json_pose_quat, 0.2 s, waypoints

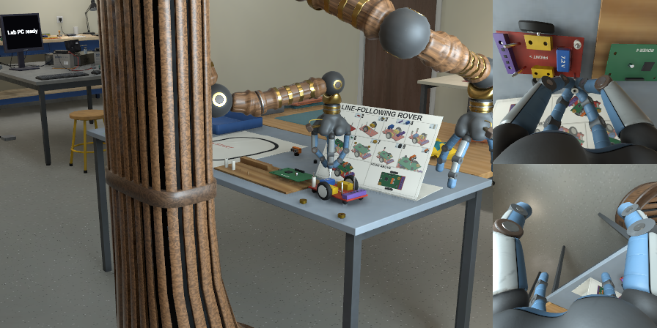R 514 -631 968, 0 0 -100, 0 100 0, 195, tips 0 -110 179, 109 0 179, 0 109 179, -109 0 179. L 550 -58 875, 0 0 -100, -71 70 0, 8, tips 0 14 178, 13 0 179, 0 -14 178, -14 0 178. Base. Camera -1030 -1512 1467, 61 74 -27, 77 -64 -1
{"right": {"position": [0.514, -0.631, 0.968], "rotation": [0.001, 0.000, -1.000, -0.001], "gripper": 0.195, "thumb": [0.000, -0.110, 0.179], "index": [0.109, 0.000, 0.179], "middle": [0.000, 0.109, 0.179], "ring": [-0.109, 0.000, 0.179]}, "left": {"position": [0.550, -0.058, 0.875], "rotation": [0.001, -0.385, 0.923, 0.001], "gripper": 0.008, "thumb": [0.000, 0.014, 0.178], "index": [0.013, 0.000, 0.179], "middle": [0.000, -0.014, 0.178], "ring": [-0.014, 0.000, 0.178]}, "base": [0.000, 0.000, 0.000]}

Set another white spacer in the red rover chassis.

{"right": {"rotation": [0.000, 0.000, -1.000, -0.001]}, "left": {"position": [0.550, -0.058, 0.874], "gripper": 0.000, "thumb": [0.000, 0.002, 0.172], "index": [-0.004, -0.001, 0.168], "middle": [-0.001, 0.004, 0.168], "ring": [0.002, 0.000, 0.168]}}
